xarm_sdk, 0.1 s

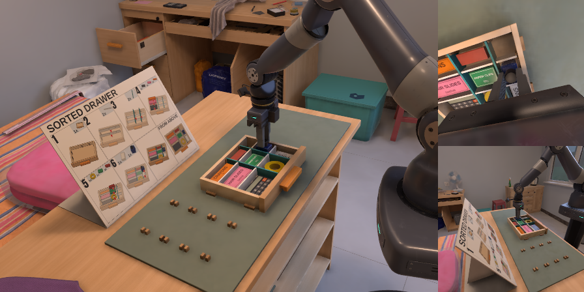R 488 -271 65, 0 0 -100, -29 -96 0, 23. Base. Camera 284 801 741, 26 -81 -53, -96 -26 -7
arm.set_servo_cartesian([488.1, -270.9, 65.4, 180.0, 0.1, -16.7])
arm.set_gripper_position(176)
base.move(0.0, 0.0, 0.0)

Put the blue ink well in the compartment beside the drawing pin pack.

arm.set_servo_cartesian([488.0, -270.6, 64.8, 180.0, 0.1, -16.7])
arm.set_gripper_position(294)
base.move(-0.1, 0.0, 0.0)
